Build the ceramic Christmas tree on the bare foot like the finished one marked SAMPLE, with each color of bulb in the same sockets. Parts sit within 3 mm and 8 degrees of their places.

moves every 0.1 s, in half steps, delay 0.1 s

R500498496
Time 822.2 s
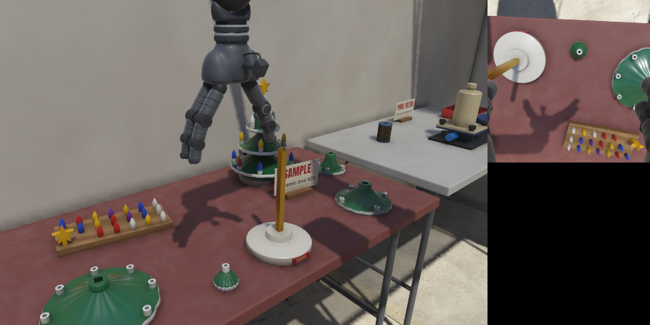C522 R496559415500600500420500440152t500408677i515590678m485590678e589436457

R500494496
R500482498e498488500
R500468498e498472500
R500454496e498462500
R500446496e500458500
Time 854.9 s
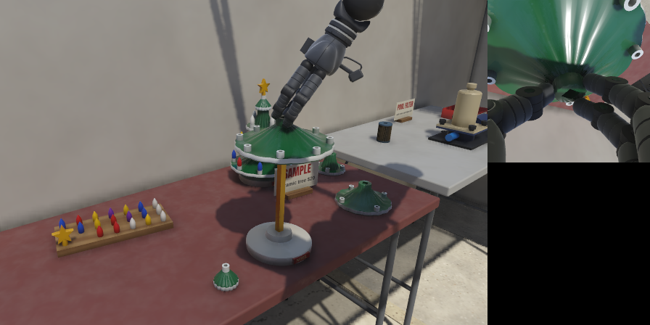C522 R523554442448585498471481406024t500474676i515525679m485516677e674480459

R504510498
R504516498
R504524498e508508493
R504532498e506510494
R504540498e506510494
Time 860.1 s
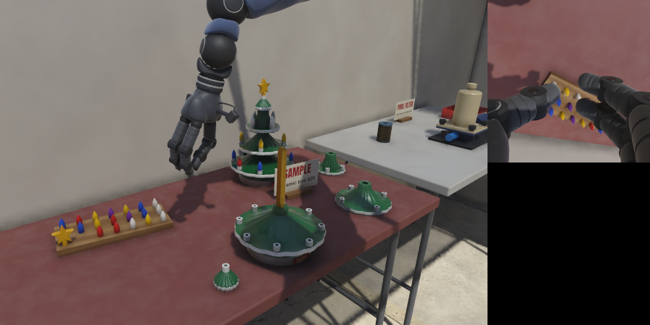C522 R464585451476597495449483415018t500479676i515519678m485519678e583464481

R390480502497508488500e374494475
R392480500495508488500e369496470
R392480498495508488500e371494461
R389480496495508490500e372496455
R391490494495508490500e372502447
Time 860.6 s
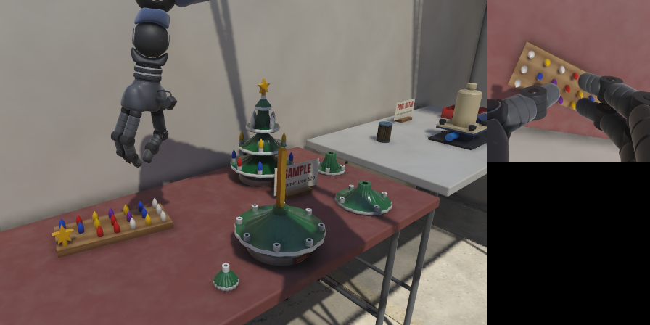C522 R435581453486599491442484420018t500479676i515519678m485519678e549462473

R393500494495510490500
R393512494495508490500
R401534493495508490500
R413556494497506492500
R431576495498506494500
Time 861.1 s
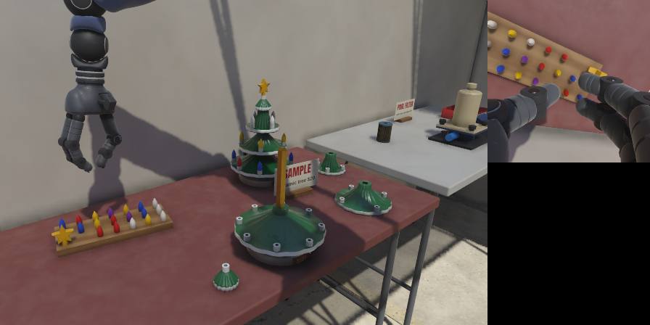C522 R410586452494599486435486425018t500479676i515519678m485519678e522465459

R450592496500504496500
R468600498500502498500
R480600499e439572428
R492588499502502500500
R498564498
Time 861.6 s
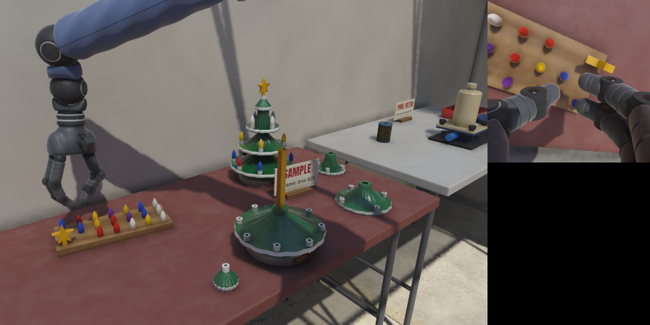C522 R398612452498599484432487427018t500479676i515519678m485519678e498484436

R504538500
R504514500
hold
hold
hold
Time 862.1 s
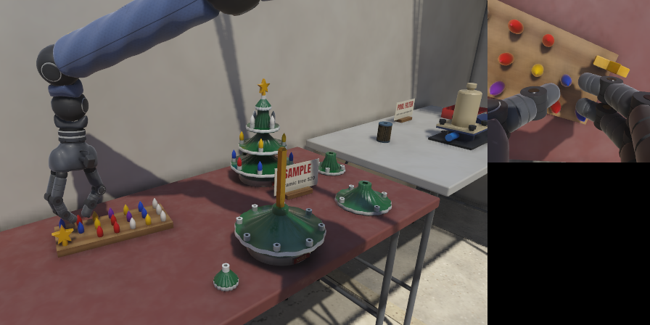C522 R398618452497599485432487428018t500479676i515519678m485519678e497488434

hold
hold
R506496498
hold
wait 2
R500510496
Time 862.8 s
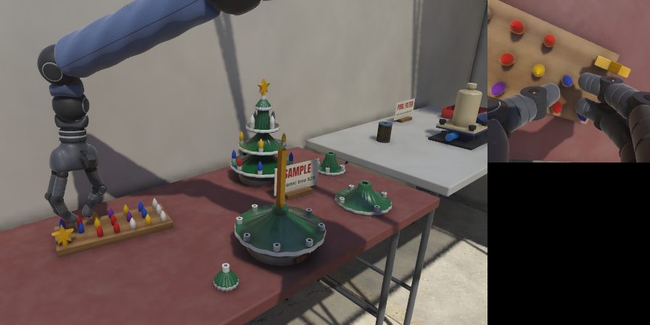C522 R398618452497599485432487428018t500479676i515519678m485519678e497487435

R498524496
R500532496
R502528498500500502500i500499499m500501500
R504520498t500502499i500497499m500499500
R504510498t500502500i500499500
